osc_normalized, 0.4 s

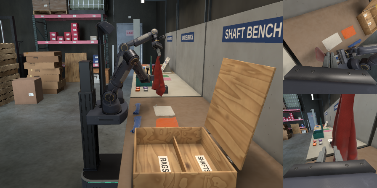R 380 146 1054, 24 97 -11, 97 -24 0, 24. L 467 179 1251, 18 -47 -86, -58 -76 29, 2. Base. Camera 296 -1852 1374, 0 97 -23, 100 0 -1

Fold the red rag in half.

[0.045, 0.044, -0.005, 0.000, 0.000, 0.000, 0.57, 0.000, 0.000, 0.000, 0.000, 0.000, 0.000, 1.00, 0.000, 0.000, 0.000]
